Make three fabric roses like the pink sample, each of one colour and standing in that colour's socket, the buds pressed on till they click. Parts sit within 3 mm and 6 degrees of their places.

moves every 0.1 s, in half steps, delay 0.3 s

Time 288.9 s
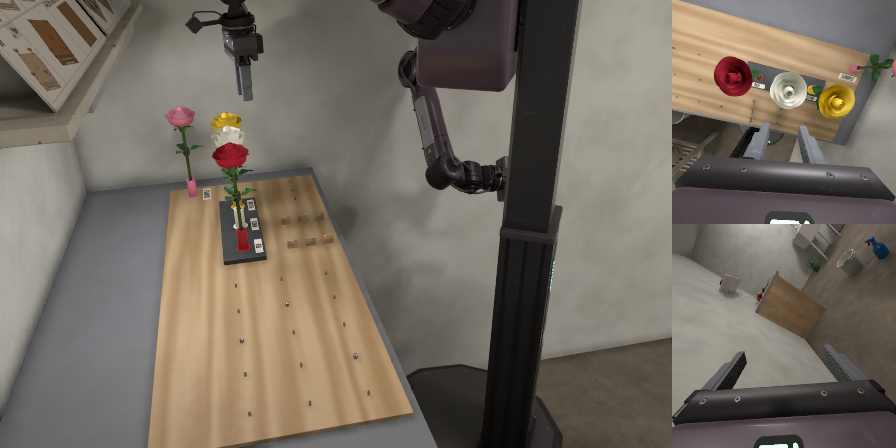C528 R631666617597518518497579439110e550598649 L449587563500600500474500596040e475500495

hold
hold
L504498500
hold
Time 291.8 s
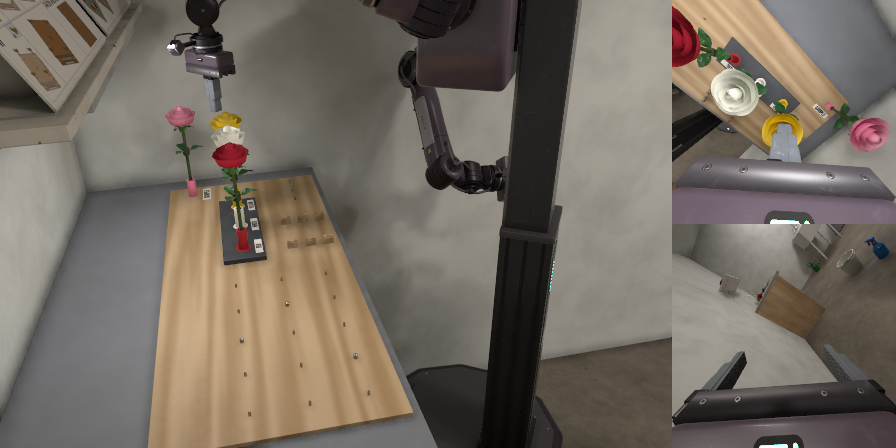C528 R631666617597518518497579439110e551598649 L429601581500600500423500564000e467511520

L506502502
L507498505
L508498506
L509498504
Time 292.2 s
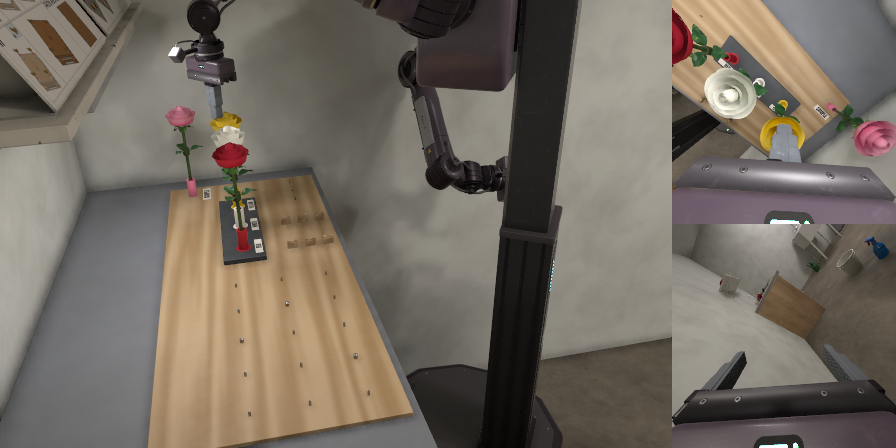C528 R631666617597518518497579439110e551598649 L429603581500600500423500564000e467512520

L507498503
L506498502
hold
L504500500
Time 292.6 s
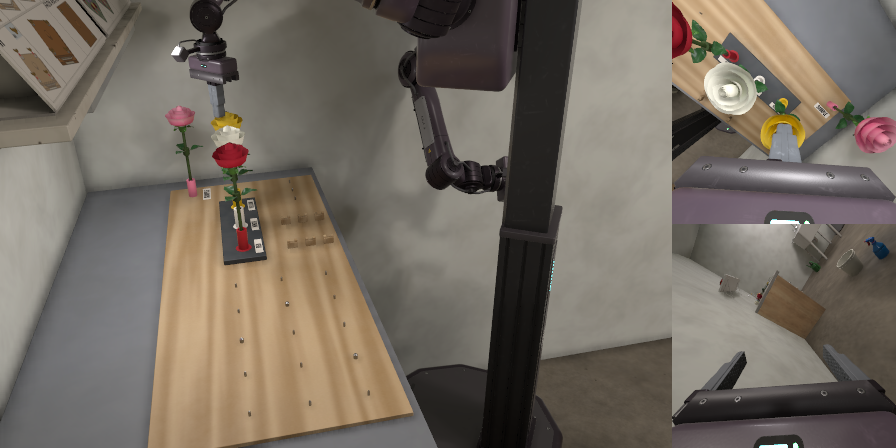C528 R631666617597518518497579439110e551598649 L430603583500600500423500564000e467512521

hold
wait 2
L500490496
L499482493500500500540
L503474493500506500500
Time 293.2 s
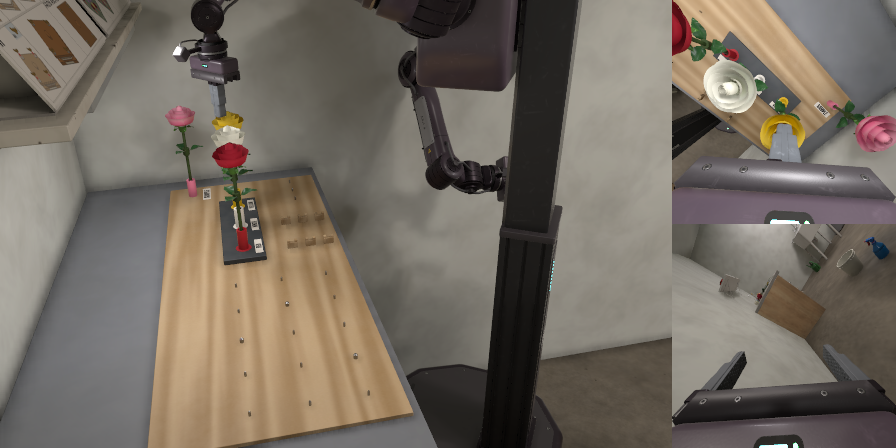C528 R631666617597518518497579439110e551598649 L430603583500600500423500564000e467512521

L508470491500512500500e509478495
L519468480499522502500
L532472470500530500500
L539474464500534500500
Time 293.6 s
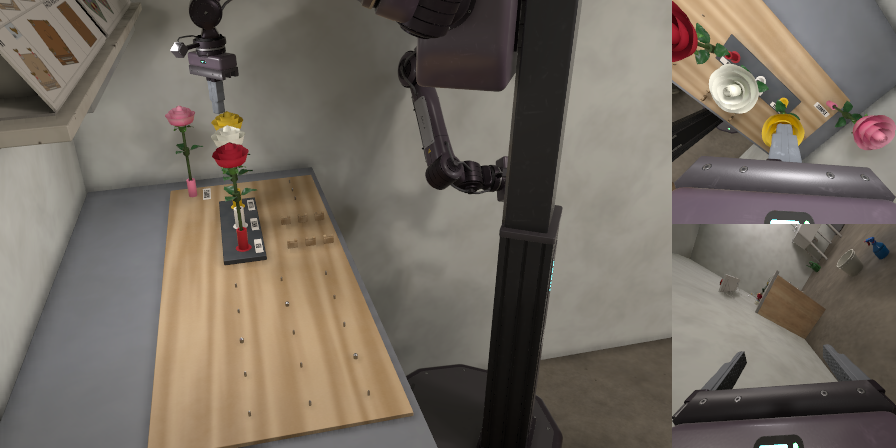C528 R631666617597518518497579439110e551598649 L430599582500600500425500566012e468509519

L540476463500534500500
L538476462500534500500
L540478463500534500500
L540478463500536500500
